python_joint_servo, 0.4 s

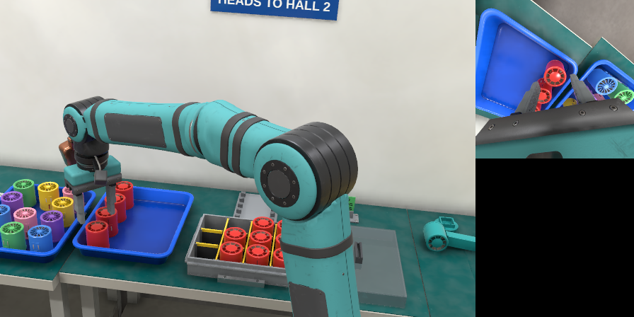R joints -36 10 94 0 75 10, 621 411 96, 1 0 -100, -45 90 0, 60. Camera -534 341 806, 87 -18 -45, -18 -98 4
arm.servo_j([-0.635, 0.176, 1.649, -0.005, 1.310, 0.175])
arm.gripper.move(0.060)

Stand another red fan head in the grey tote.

arm.servo_j([-0.634, 0.185, 1.675, -0.003, 1.274, 0.174])
